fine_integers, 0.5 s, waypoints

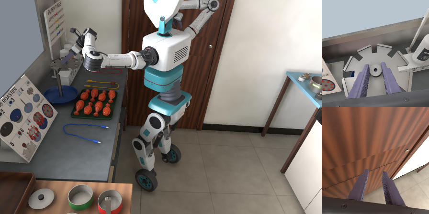R 219 -446 1199, 5 -70 -71, -100 -6 -1, 36. L 524 424 1079, 59 34 -74, 51 -86 0, 31. Base. Camera -715 1309 1793, 41 -71 -58, -83 -55 10
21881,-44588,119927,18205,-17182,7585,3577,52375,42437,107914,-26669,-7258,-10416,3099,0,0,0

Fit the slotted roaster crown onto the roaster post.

21873,-44591,119887,18206,-17175,7578,3577,53043,48144,107147,-25761,-8716,-10141,18,-1,1,2
